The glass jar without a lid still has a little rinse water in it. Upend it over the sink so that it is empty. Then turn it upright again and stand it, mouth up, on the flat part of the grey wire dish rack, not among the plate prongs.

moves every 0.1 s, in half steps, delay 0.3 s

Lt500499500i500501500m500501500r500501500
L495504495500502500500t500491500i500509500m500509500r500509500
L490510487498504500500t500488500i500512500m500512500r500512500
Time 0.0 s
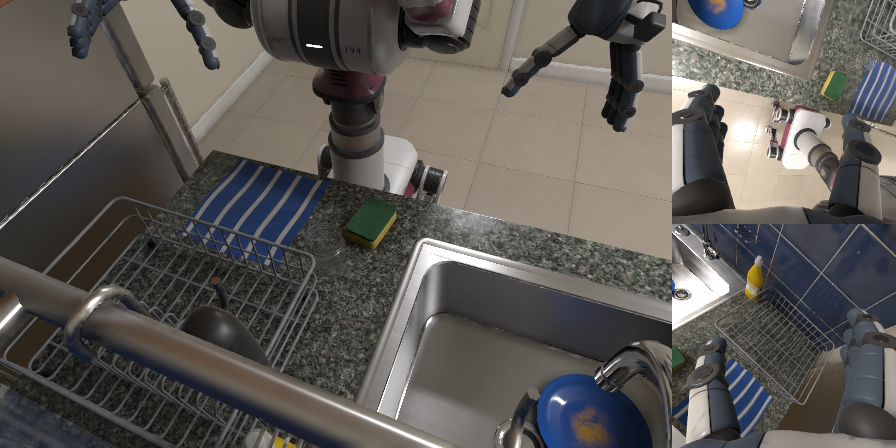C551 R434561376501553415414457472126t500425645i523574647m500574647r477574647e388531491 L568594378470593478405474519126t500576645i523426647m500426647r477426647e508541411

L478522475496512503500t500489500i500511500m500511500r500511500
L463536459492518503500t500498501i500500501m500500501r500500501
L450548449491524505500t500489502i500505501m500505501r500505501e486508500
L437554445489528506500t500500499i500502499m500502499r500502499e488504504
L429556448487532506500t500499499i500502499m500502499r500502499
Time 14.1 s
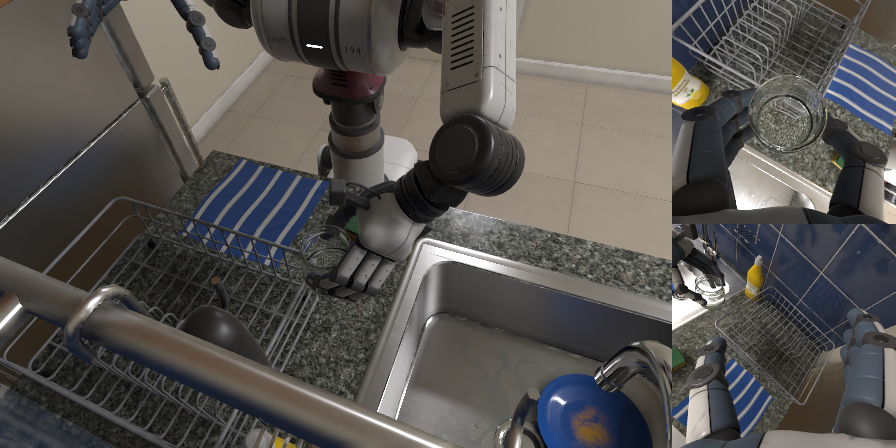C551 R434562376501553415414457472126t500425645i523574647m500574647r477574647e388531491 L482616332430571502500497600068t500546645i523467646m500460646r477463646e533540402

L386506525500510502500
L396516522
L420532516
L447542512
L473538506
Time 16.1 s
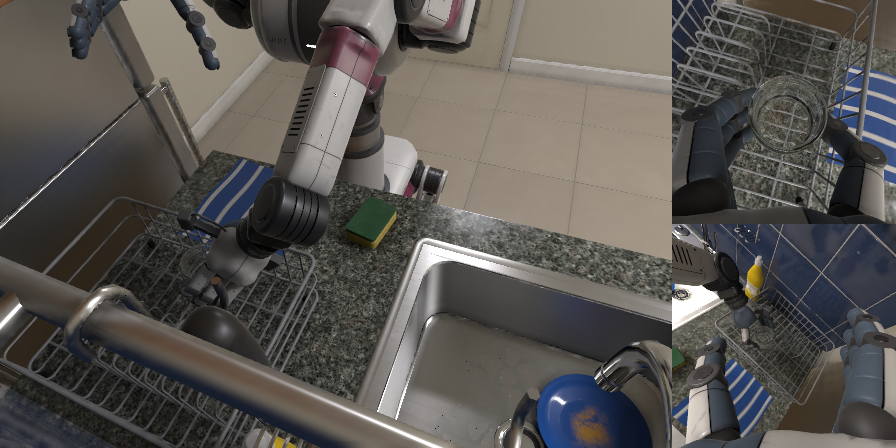C551 R434562376501553415414457472126t500425645i523574647m500574647r477574647e388531491 L435637342431571513519500598068t500546645i523467646m500460646r477463646e507557396

L496520503
L496514503
L498510500
L500506500
hold
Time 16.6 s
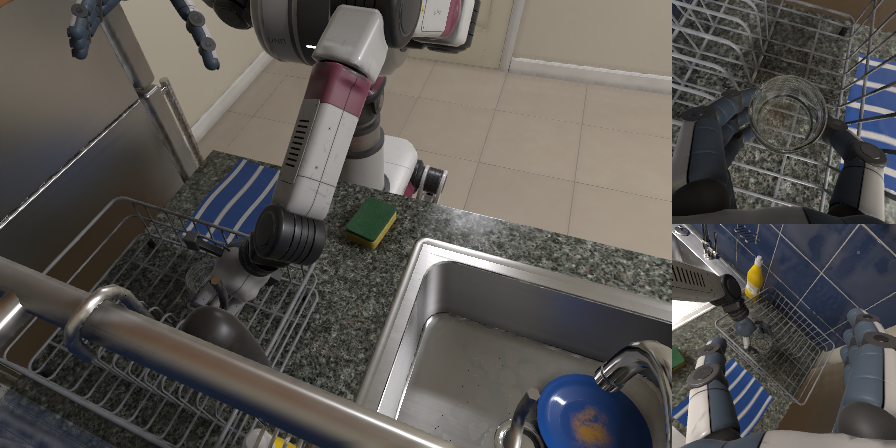C551 R434561376501553415414457472126t500425645i523574647m500574647r477574647e388532491 L432648343431571513518500598068t500546645i523467646m500460646r477463646e504563394

hold
L500500500500500500500
hold
hold
L500500500
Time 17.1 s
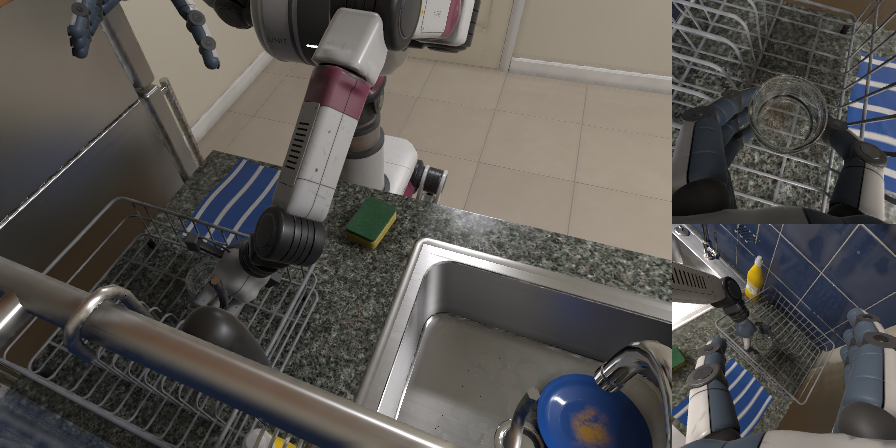C551 R434561376501553415414457472126t500425645i523574647m500574647r477574647e388532491 L432649343431571513518500598068t500546645i523467646m500460646r477463646e504564393

L500500500500500500500
hold
hold
hold
Lt500478498i500512498m500512499r500512499
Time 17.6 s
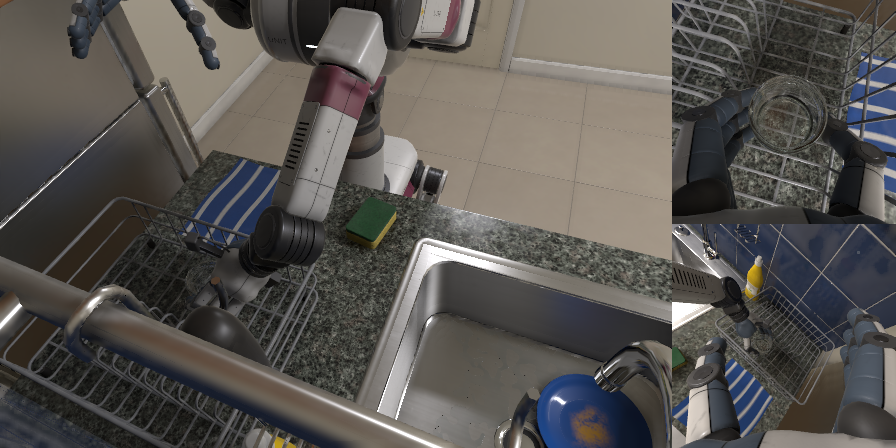C551 R434561376501553415414457472126t500425645i523574647m500574647r477574647e388532491 L432649343431571513518501598068t500546645i523467646m500460646r477463646e504564393

Lt500494500i500503500m500504500r500503500
Lt500501500i500499500m500499500r500499500
Lt500502500i500498500m500498500r500498500
Lt500503500i500497500m500496500r500496500
Lt500504500i500495500m500495500r500495500
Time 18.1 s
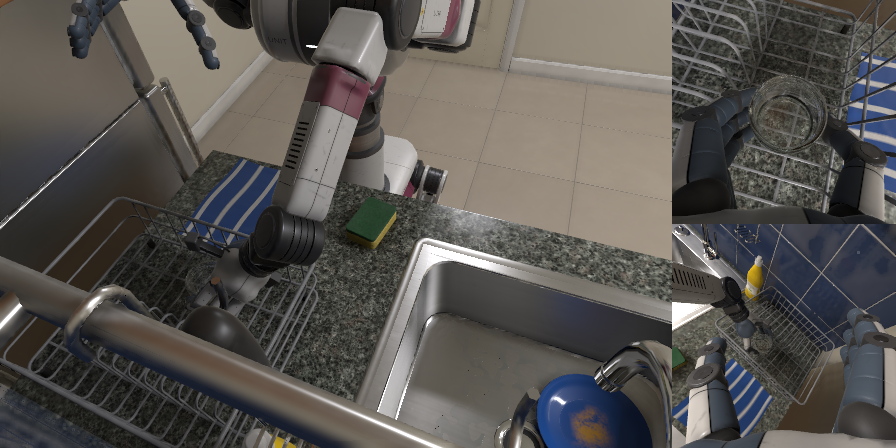C551 R434561376501553415414457472126t500425645i523574647m500574647r477574647e388532491 L432649343431571512518501598069t500546645i523467647m500460647r477463647e504564393

Lt500506500i500485500m500494500r500490500
Lt500503500i500487500r500492500
Lt500499500i500491500
Lr500498500
L500498500
